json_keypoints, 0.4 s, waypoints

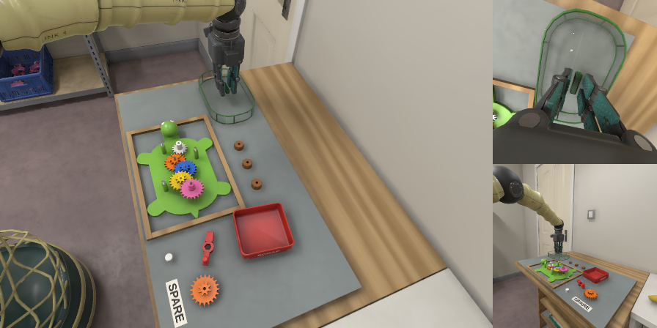R 957 25 70, 1 0 -100, 99 -12 0, 22. Camera 668 -559 594, 32 49 -81, 88 -48 6
{"arm": {"points": [956.9, 24.9, 189.6, 936.9, 27.7, 69.5, 978.1, 22.8, 69.7]}}

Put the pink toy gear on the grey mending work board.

{"arm": {"points": [957.0, 24.7, 200.0, 934.4, 27.7, 79.8, 981.1, 22.3, 80.1]}}
